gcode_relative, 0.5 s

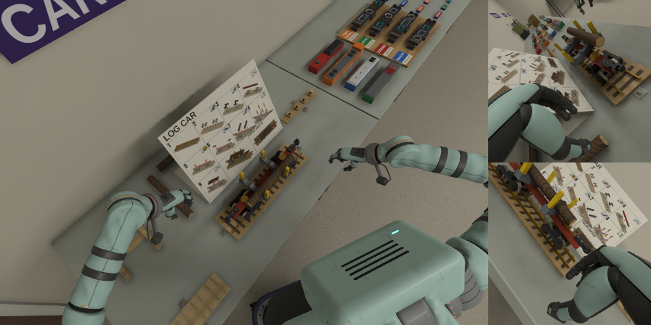R 475 -250 931, 13 11 -99, 74 65 17, 25, tips 13 13 104, 12 66 106, 6 36 62. L 491 274 987, 0 0 -100, -51 86 0, 38, tips 13 -14 104, 20 -64 105, 5 -65 105. Base. Camera 175 164 1711, 48 -14 -87, -35 -94 -4

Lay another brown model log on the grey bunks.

T1 G91 G1 X0.0 Y0.0 Z0.0 A0.0 B0.0 C0.0 S25.3
T2 G91 G1 X69.5 Y32.7 Z-19.3 A-0.2 B-0.2 C-1.0 S37.9
